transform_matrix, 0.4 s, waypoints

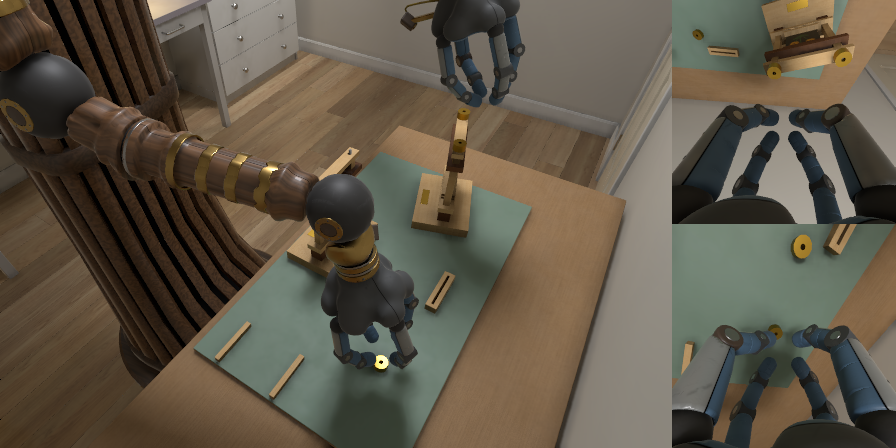R 634 -228 81, 25 0 -97, 84 -50 22, 37, tips 0 -28 179, 28 0 178, 0 29 179, -29 0 179. L 673 159 329, 39 -6 -92, -59 75 -29, 26, tips 0 23 178, 23 0 179, 0 -23 179, -23 0 179. Base. Camera 714 -578 720, -29 64 -72, 92 40 -2
right matrix: 0.480 0.840 0.254 0.634 0.869 -0.495 -0.004 -0.228 0.123 0.223 -0.967 0.081; gripper: 0.037; thumb: 0.000 -0.028 0.179; index: 0.028 0.000 0.178; middle: 0.000 0.029 0.179; ring: -0.029 0.000 0.179
left matrix: -0.711 -0.588 0.386 0.673 -0.654 0.754 -0.057 0.159 -0.258 -0.293 -0.921 0.329; gripper: 0.026; thumb: 0.000 0.023 0.178; index: 0.023 0.000 0.179; middle: 0.000 -0.023 0.179; ring: -0.023 0.000 0.179
base: 0.000 0.000 0.000

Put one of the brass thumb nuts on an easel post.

right matrix: 0.496 0.868 0.002 0.633 0.868 -0.496 -0.005 -0.229 -0.003 0.004 -1.000 0.027; index: 0.029 0.000 0.179
left matrix: -0.711 -0.588 0.385 0.673 -0.654 0.754 -0.058 0.159 -0.257 -0.293 -0.921 0.329; gripper: 0.027
